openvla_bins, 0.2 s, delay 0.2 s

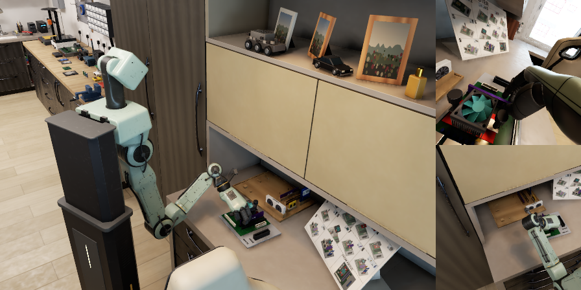R 122 340 1673, 28 84 47, 48 30 -82, 11, tips 19 43 148, 30 72 150, 8 72 150, -13 52 67. Base. Camera 1148, 1 -88 -47

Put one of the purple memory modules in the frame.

130 118 123 125 110 117 30 128 128 128 128 128 128 128 128 128 128 128 130 128 128 128
